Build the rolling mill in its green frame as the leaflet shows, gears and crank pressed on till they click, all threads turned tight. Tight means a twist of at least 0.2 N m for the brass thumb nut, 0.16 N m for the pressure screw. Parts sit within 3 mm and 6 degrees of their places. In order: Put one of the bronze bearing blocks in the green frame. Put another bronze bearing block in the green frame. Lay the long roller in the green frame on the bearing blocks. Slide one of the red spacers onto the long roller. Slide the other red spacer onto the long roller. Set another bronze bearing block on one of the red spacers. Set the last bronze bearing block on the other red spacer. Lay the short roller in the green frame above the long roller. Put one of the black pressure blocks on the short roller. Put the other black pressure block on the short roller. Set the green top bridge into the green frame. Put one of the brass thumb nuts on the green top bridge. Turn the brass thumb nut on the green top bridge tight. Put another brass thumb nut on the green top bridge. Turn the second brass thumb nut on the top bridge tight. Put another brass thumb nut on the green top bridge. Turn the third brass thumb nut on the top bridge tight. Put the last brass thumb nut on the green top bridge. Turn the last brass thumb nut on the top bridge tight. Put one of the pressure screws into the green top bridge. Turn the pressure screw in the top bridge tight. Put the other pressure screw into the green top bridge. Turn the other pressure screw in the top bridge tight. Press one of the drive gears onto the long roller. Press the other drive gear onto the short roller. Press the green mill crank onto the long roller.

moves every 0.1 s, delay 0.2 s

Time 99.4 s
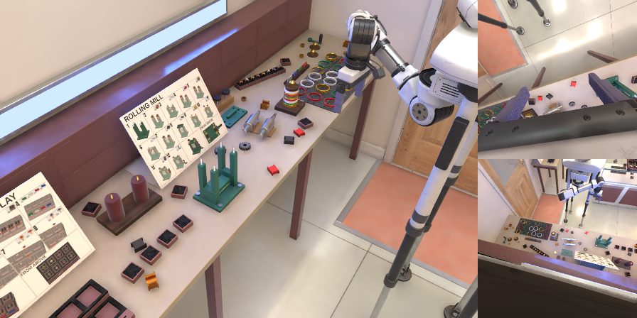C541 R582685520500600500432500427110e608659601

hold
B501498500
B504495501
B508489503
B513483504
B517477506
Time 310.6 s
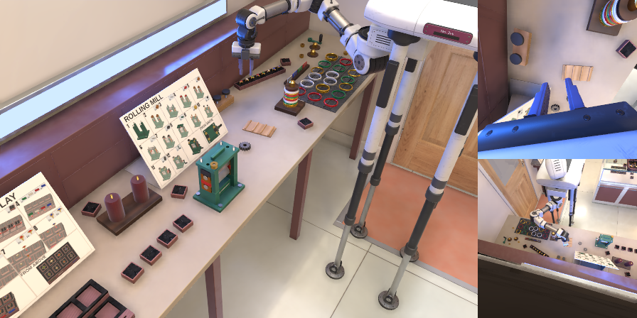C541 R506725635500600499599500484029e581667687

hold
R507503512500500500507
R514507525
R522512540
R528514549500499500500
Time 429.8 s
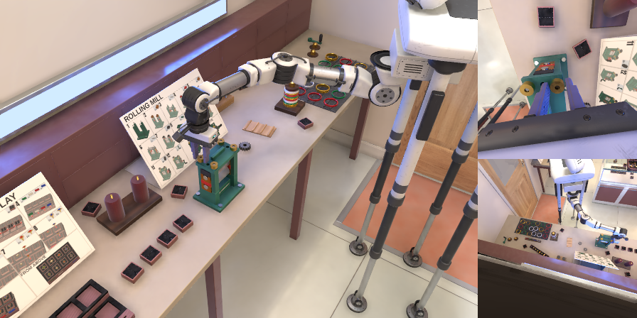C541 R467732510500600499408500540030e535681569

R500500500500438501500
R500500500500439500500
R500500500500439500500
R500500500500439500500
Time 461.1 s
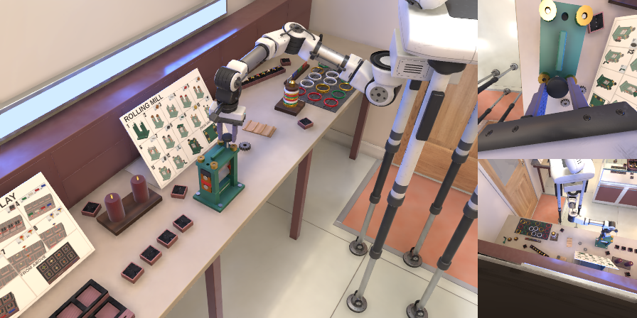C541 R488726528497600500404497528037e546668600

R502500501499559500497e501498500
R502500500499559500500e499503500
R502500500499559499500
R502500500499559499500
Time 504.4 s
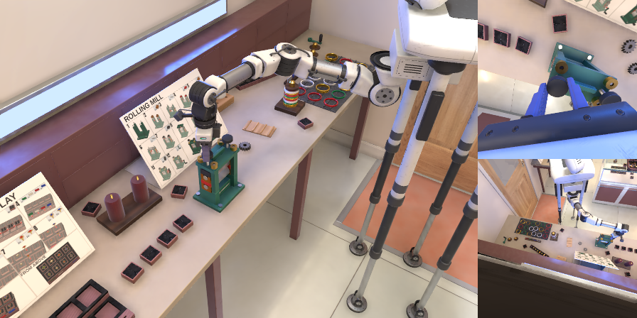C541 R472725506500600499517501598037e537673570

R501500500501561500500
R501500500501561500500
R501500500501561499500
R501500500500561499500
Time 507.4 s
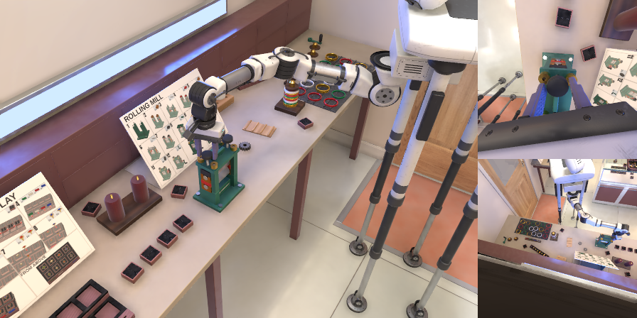C541 R472725506500600500402500522043e536677570

R500501500500439500500
R500501500500439500500
R500500500500439500500
R500499500500439500500
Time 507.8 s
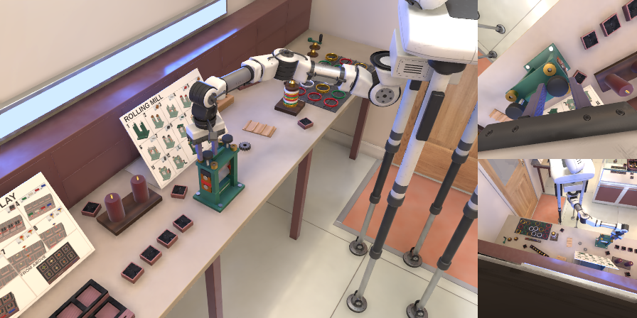C541 R472725506500600500421500439043e535679570

R500500500500439500500
R500501500500442500492
R500500500500462500500
R500500500
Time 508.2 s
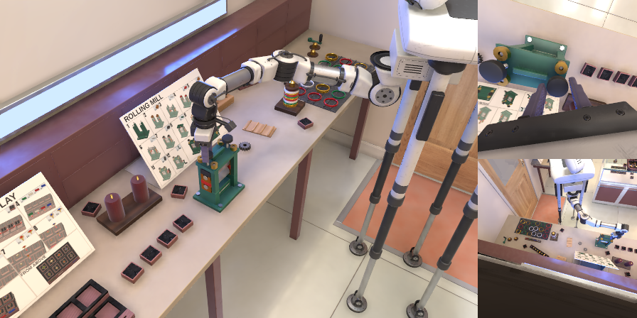C541 R472725506500600500495500400043e535680570

hold
R500500500500500500496
hold
R500500500500504500500
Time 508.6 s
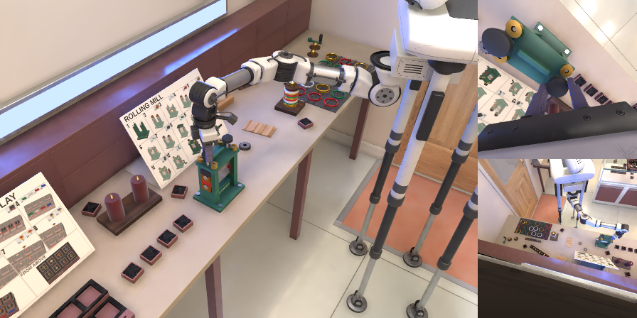C541 R472725506500600500529500404037e535680570

R500500500500524500500
R500500500500547500500
R500500500500559500500
R500500500500561500500
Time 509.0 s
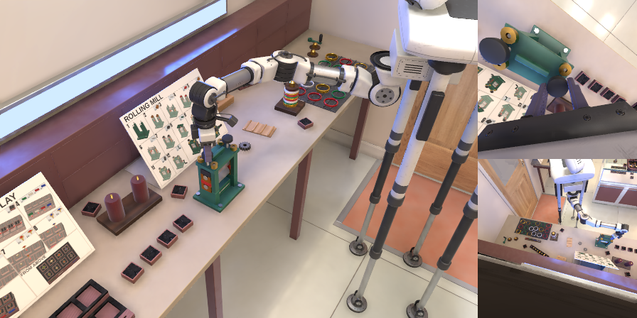C541 R472725506500600500507500400037e535680570

R500500500500561500500
R500500500500561500500
R500500500501562500500
R500500500501562500500
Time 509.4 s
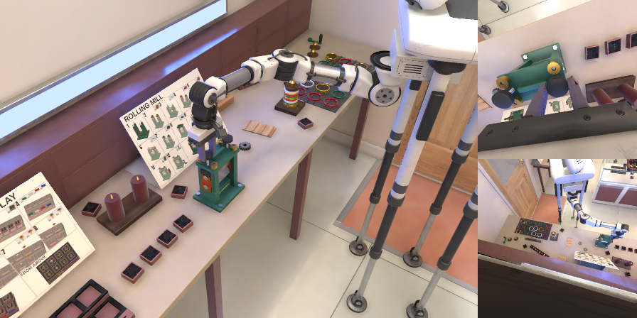C541 R472725506500600499429499430037e535679570

R500500500500561500500
R500500501500561500500
R501500501500562500500
R501500500500562500500
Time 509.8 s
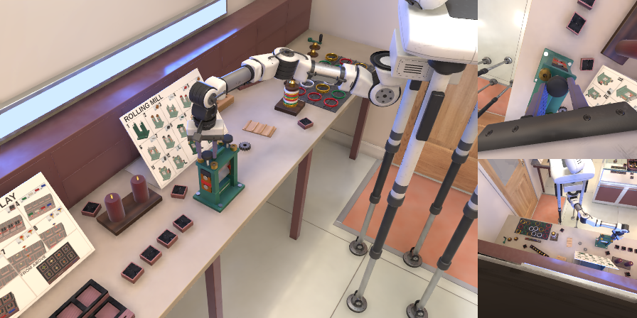C541 R472725506500600500400500499037e536677570

R501500500500561499500
R501500500501561499500
R501500500501561499500
R501500500500561500500
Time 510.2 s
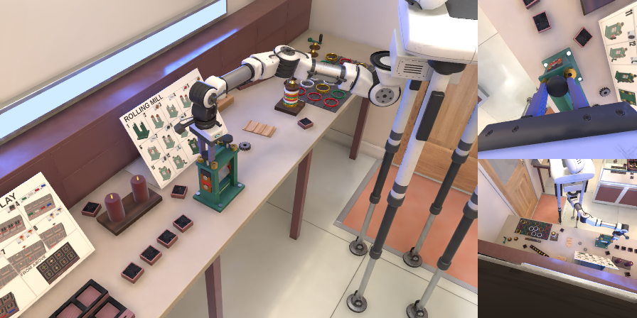C541 R472725506500600499443500582037e536676570

R501500500500562500500
R501500500501562500500
R501500500501561499500
R501500500500561499500
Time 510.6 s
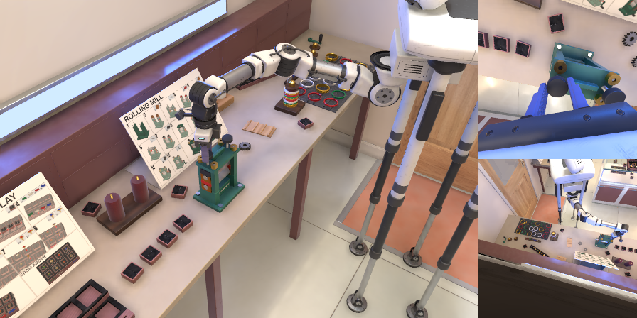C541 R472725506500600499516501599037e537674570

R501500500500561499500
R501500500501562500500
R501500500501562500500
R501500500500557499510
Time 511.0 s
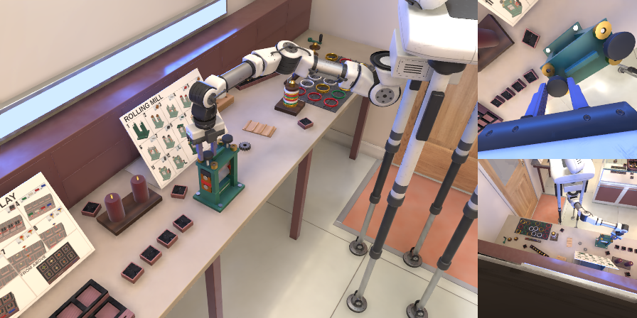C541 R472725506500600499591501541037e537671570

R501500500500537499506
hold
R500500500500503500500
hold
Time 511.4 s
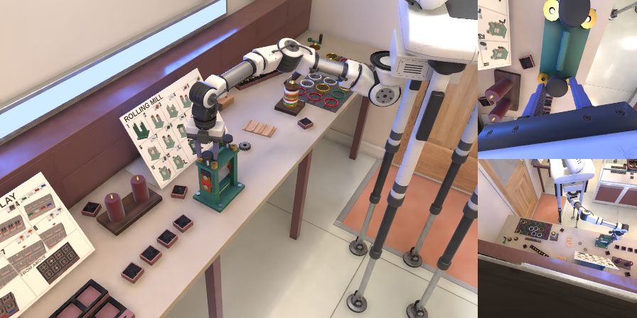C541 R472725506500600499598500479044e538669569

hold
hold
hold
R500500500500475500500
R500500500500451500500
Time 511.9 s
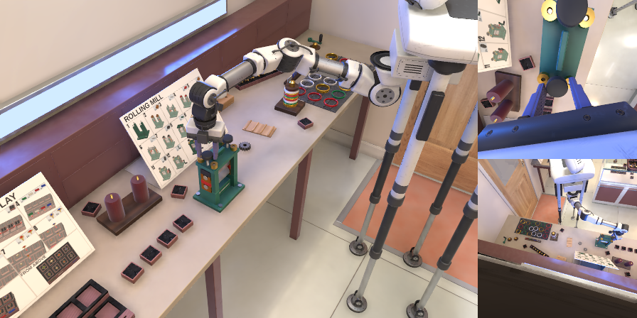C541 R473725506500600499597500476043e538669569

R500500500500440500500
R500500500500439500500
R500500500500439500500
R500500500500439500500
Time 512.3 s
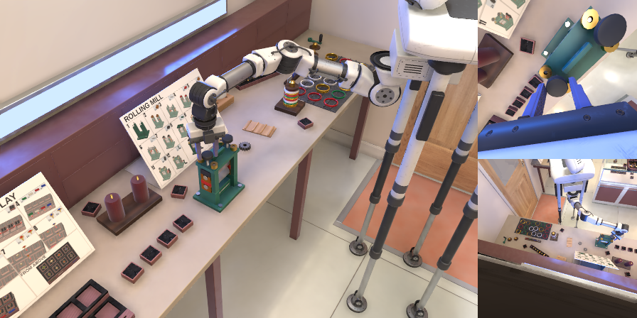C541 R473725506500600500592500540043e537671569

R500500500500439500500
R500500500500438500500
R500500500499438500500
R499500500499439500500
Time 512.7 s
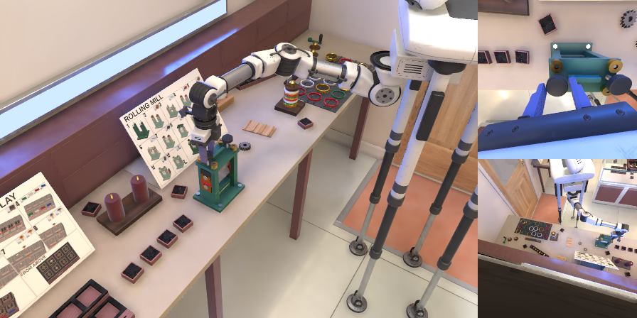C541 R473725506500600500528500596043e537673570

R500500500500439500500
R500500500500439500500
R500501500500438500500
R500501500500439500500
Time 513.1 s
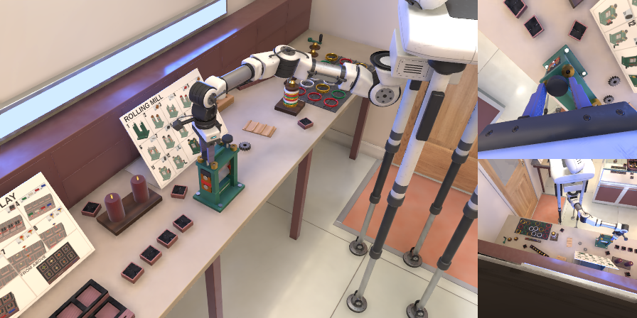C541 R472725506500600500444500583043e536675570

R500500500500439500500
R500499500500439500500
R500500500499438500500
R500500500499438500500
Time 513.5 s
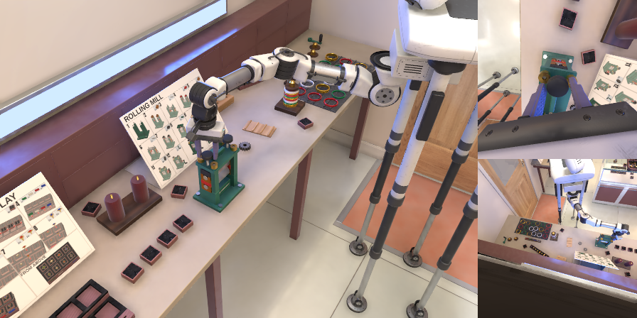C541 R472725506500600500401500511043e536677570

R500501500500439500500
R500500500500439500500
R500500500500439500500
R500500500500439500500
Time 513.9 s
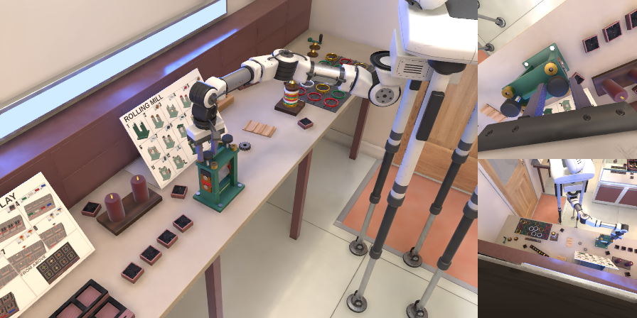C541 R472725506500600499428499431043e535679571

R500500500500438500500
R500500500500442500492
R500500500500463500500
R500500500500485500500
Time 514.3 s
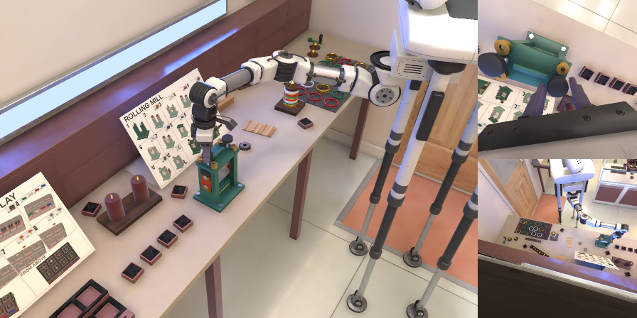C541 R472725506500600499496499400043e535680571

hold
R500500500500500500496
hold
R500500500500505500500
R500500500500525500500
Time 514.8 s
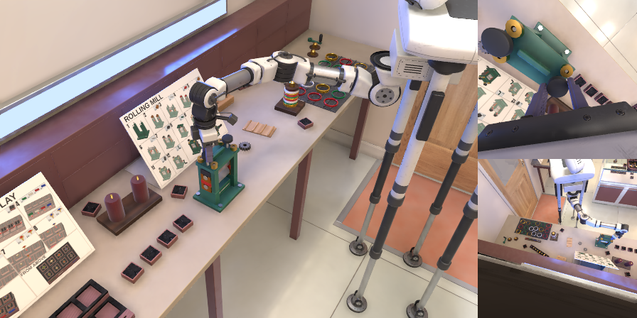C541 R473725506500600499529500404037e535681571

R500500500500546500500
R500500500500558500500
R500500500500561500500
R500500500501562500500
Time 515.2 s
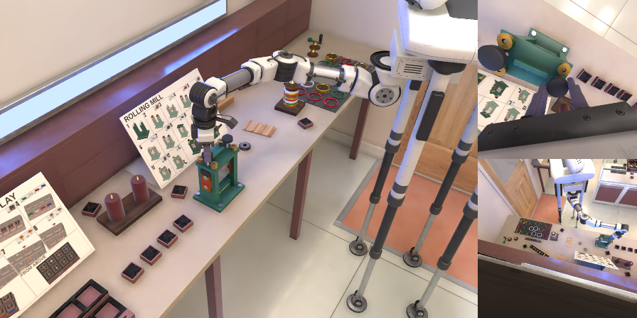C541 R473725506500600499507499400037e535680571

R500500500501562500500
R500500501500561500500
R500500501500561500500
R500500501500562499500
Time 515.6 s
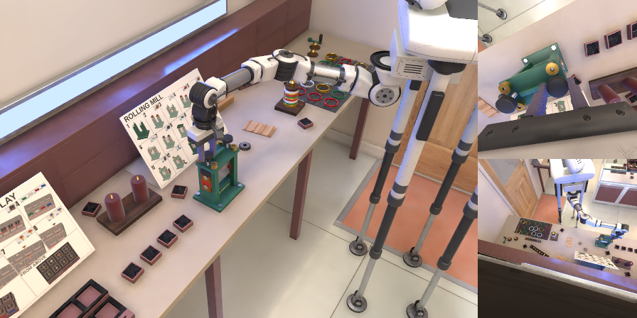C541 R472725506500600500421500438037e535679570

R500500501501562500500
R501500501501561500500
R501500501501561500500
R501500501500561500500
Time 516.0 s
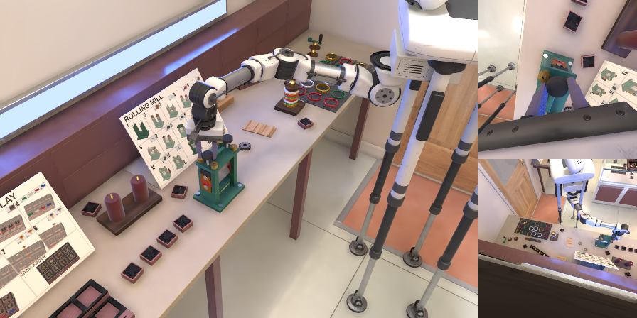C541 R472725506500600499402500521037e536677570

R501500501500562499500
R501500500501562499500
R501500500501561499500
R501500500501561500500
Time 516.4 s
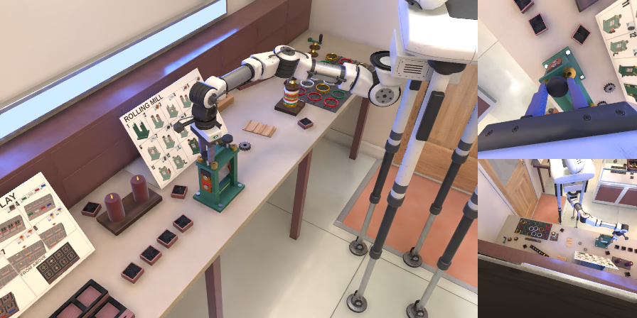C541 R472725506499600499453501588037e536676571

R501500500501561500500
R501500500501562500500
R501500500500562500500
R501500500500561499500
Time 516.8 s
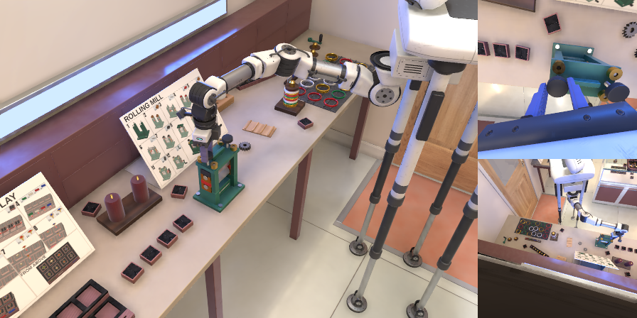C541 R472726506500600499537501593037e537673570

R501500500500561499500
R501500500500561499500
R501500500501558499510
R501500500501538499506
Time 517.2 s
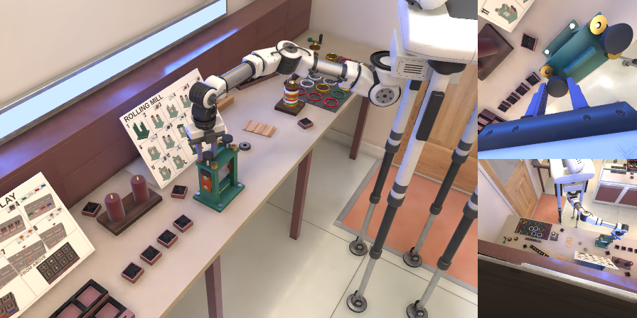C541 R472726506500600499595501531037e537671570

hold
R501500499500502500500
hold
hold
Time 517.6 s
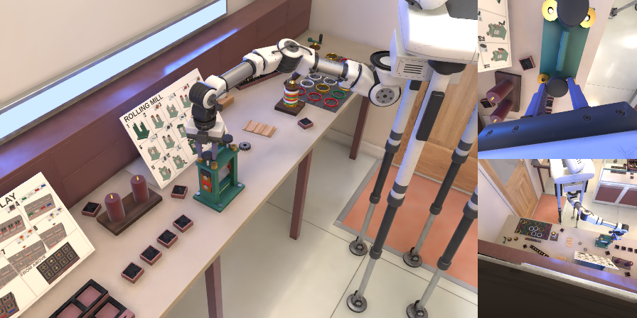C541 R472726506500600500597500477037e538669569

hold
hold
R499500500500476500500
R499500500500452500500
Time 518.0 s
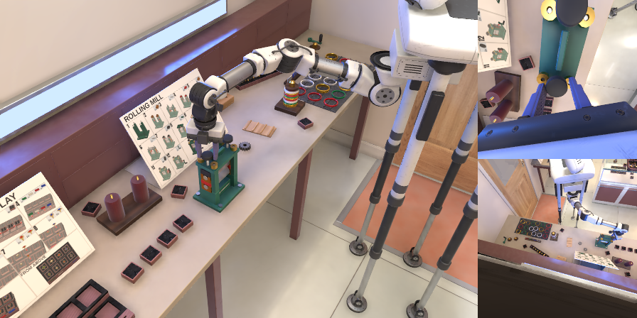C541 R473726506500600500597500477043e538669569

R500500501500439500500
R501500501499439500500
R500500500499439500500
R499500500500439500500
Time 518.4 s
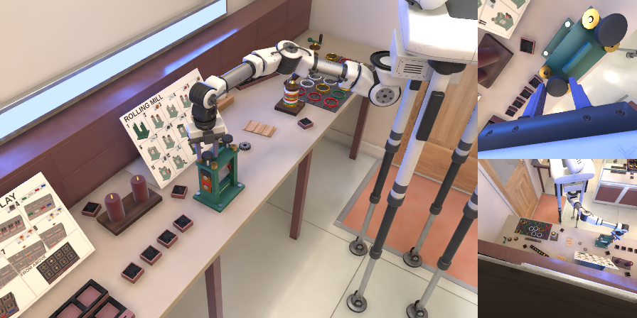C541 R473726506500600500591500541043e537671569

R500500500500438500500
R500500500500438500500
R500500500500439500500
R500500500500439500500
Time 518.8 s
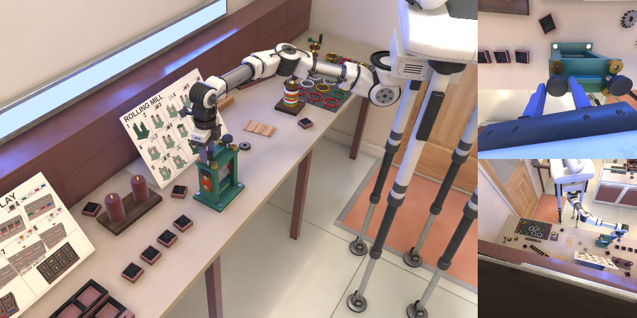C541 R472726506500600500538500592043e537674570

R500500500500439500500
R500500500499439500500
R500501500499438500500
R500500500500438500500
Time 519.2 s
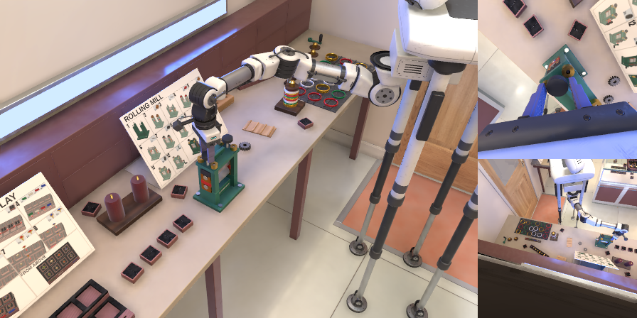C541 R472725506500600500445500583043e536676570

R500500500500439500500
R500500500500439500500
R500500500499439500500
R500500500499439500500
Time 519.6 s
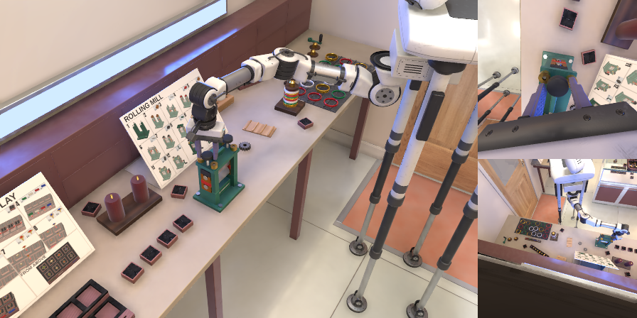C541 R473726506500600500401500511043e536678570

R500500500500439500500
R500500500500438500500
R500500499500438500500
R500501500500439500500
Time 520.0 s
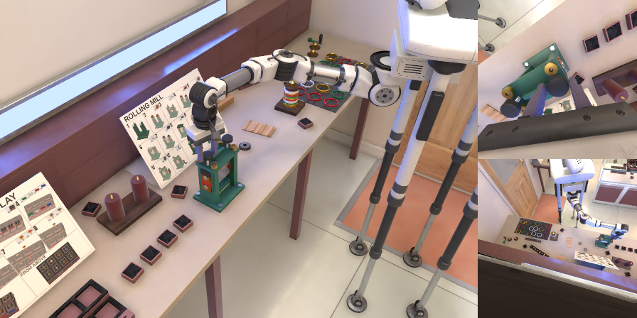C541 R472726506500600499428500431043e535679571

R500500500500439500500
R500500500500443500492
R500500500500463500500
R500500500500485500500
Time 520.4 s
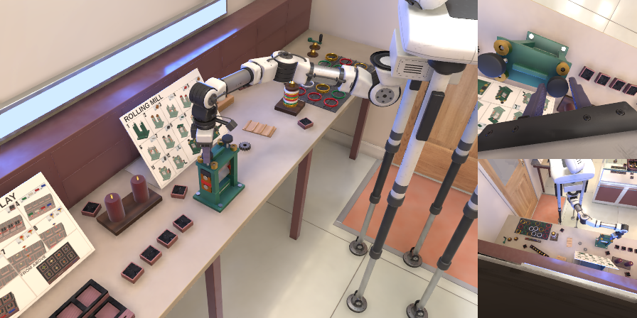C541 R472726506500600500506500400043e535680571

R500500500
R500500500500500500496
hold
R500500500500504500500
R500500500500524500500
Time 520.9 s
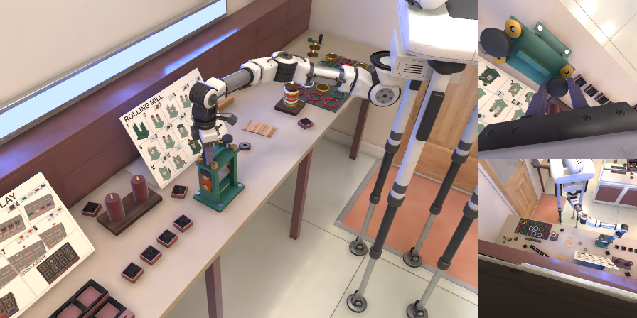C541 R472726506500600500529500404037e535681571

R500500500500546500500
R500500500500559500500
R500500500500561500500
R500500500500562500500
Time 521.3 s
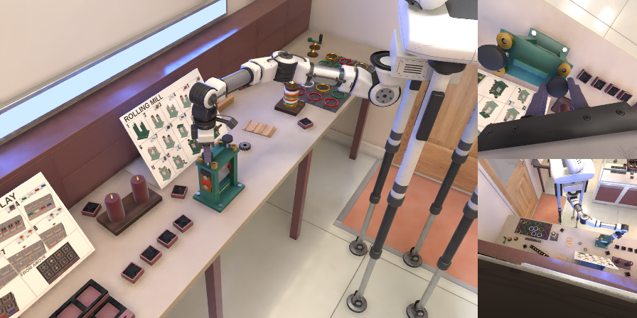C541 R472726506500600499497499400037e535680571

R500500500501562500500
R500500500501561500500
R500500501500561500500
R500500501500561500500
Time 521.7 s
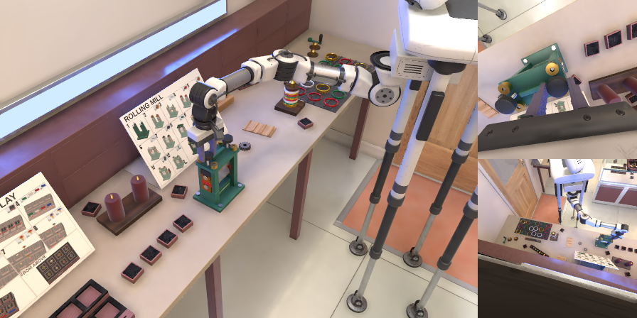C541 R472726506500600499421499439037e535679571

R500500501500562499500
R501500501501562499500
R501500500501562500500
R501500500501561500500
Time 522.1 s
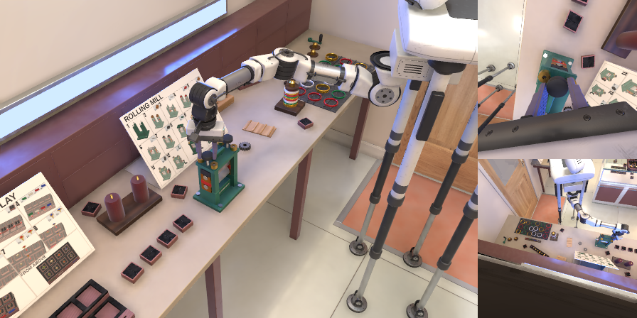C541 R472726506500600499402500520037e536678571

R501500501500561500500
R501500501500561500500
R501500500501562499500
R501500500501562499500
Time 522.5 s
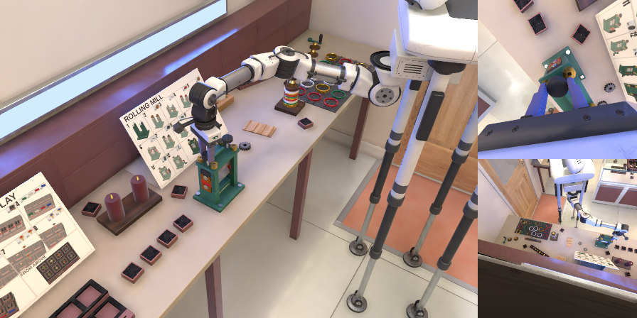C541 R472726506500600499453501588037e536676570

R501500500501561499500
R501500500501561500500
R501500500501561500500
R501500500500561500500
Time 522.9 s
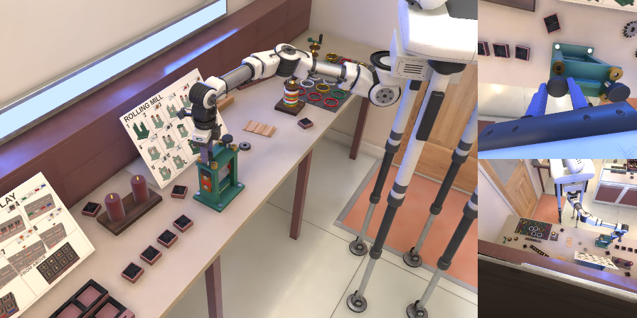C541 R472726506500600499537501593037e536674570

R501500500500562499500
R501500500500562499500
R501500499500557499510
R501500500500537499506
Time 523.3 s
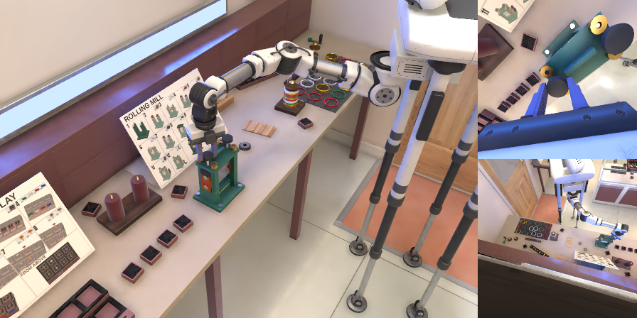C541 R472726506500600499595501531037e537671570

hold
R501499500500503500500
R500499500
hold
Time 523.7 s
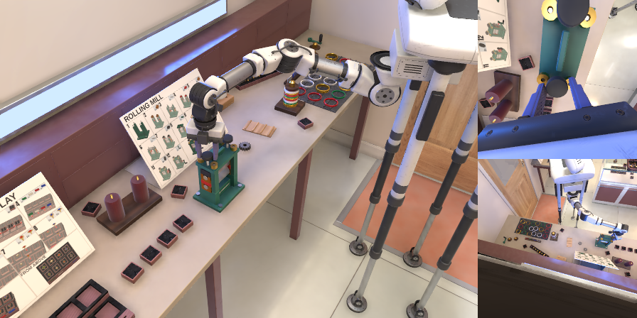C541 R473726506500600499597500477043e538670569

hold
R499500500500475500500
R499500500500451500500
R500500500500439500500
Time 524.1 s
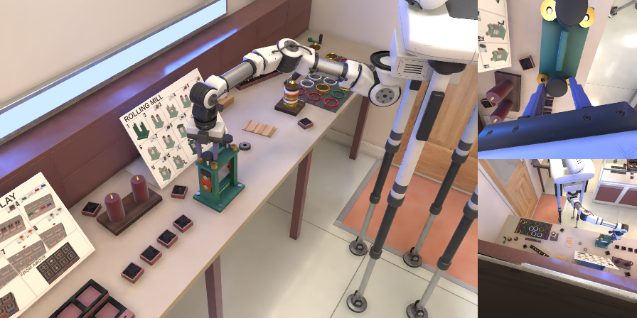C541 R473726506500600499597500476043e538670570

R500501500500439500500
R500501500500439500500
R500500500500439500500
R500500500500439500500
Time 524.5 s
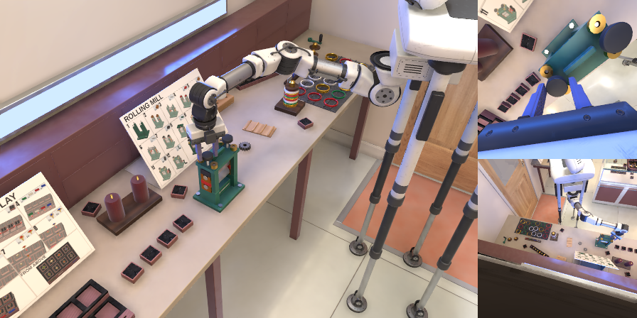C541 R472726506500600499586500550043e537672570

R500500500500439500500
R500500500500438500500
R500500500500438500500
R500500500499439500500
